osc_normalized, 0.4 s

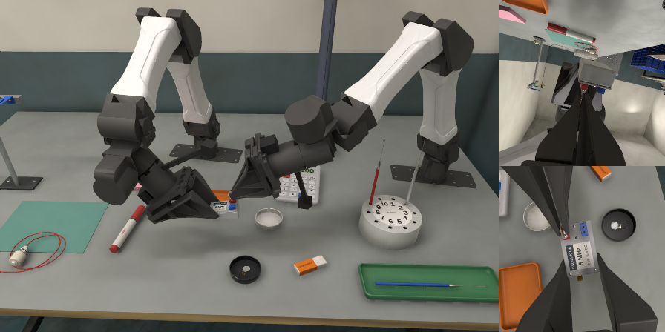R 394 -177 100, -6 59 -81, 99 15 3, 34. L 378 -138 126, 17 -92 -37, 98 20 -5, 4. Camera 939 4 589, -81 -17 -57, -19 98 -1

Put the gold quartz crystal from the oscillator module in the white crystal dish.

[-0.004, 0.012, 0.016, 0.031, 0.009, -0.003, 0.35, -0.003, 0.011, 0.023, 0.003, 0.022, 0.015, 0.95]
